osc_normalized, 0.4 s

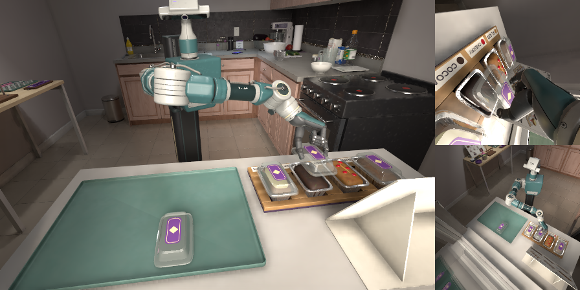R 594 176 133, 51 -20 -83, 37 93 0, 42, tips 15 9 124, 15 86 125, 6 45 64, -10 43 57, -21 41 53. Base. Camera 989 -369 516, -78 40 -49, 48 88 -4

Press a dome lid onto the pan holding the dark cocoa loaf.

[0.003, -0.002, -0.042, 0.000, 0.000, 0.000, 0.44, 0.000, 0.000, 0.000, 0.000, 0.000, 0.000, 0.000, 0.000, 0.000, 0.000, 0.000, 0.000, 0.000, 0.000, 0.000, 0.000, 0.000, 0.000]
